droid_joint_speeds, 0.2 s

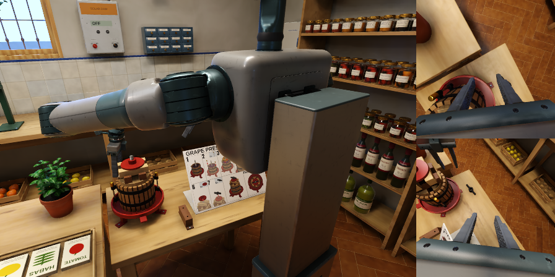R joints 61 33 -70 119 -130 80 38, 602 -43 1070, 39 33 -86, 65 -76 0, 48. L joints 75 39 -99 82 -107 73 108, 676 312 927, 6 12 -99, 87 -50 -1, 58. Torso joints 882. Base. Camera -385 484 1528, 76 -51 -40, -56 -83 -1

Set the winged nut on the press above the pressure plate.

[0.00, 0.00, 0.00, 0.00, 0.00, 0.00, 0.00, 0.63, -0.23, -0.52, 0.09, -0.78, 0.20, -0.17, -0.17, 0.54, 0.003, 0.000, 0.000, 0.00]
